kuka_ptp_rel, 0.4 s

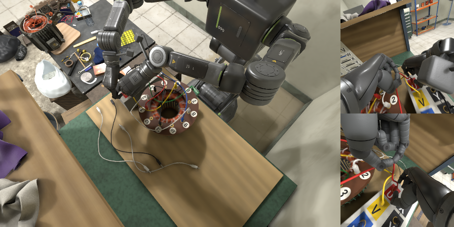R joints 91 41 -84 82 89 -54 23, 602 -137 143, -11 26 -96, 92 39 0, 14, tips 18 26 106, 18 67 108, 7 44 73, -10 41 64, -21 39 57. L joints 112 11 -104 85 62 -53 96, 595 -96 225, 16 -37 -91, -98 0 -18, 0, tips 18 -40 107, 19 -52 108, 6 -45 63, -10 -43 56, -22 -41 51. Torso joints 260. Base. Camera 687 294 832, -23 -29 -93, -74 67 -2

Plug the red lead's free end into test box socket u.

R: PTP_REL {A1 -1.36, A2 0.08, A3 4.43, A4 -7.52, A5 9.86, A6 -3.63, A7 -15.23}
R: GRIP(14.4)
R: SET_ring({ring_x 0.1, ring_y -0.1, ring_z 1.4})
R: SET_little({little_x -0.6, little_y 0.2, little_z 1.2})
L: GRIP(0.5)
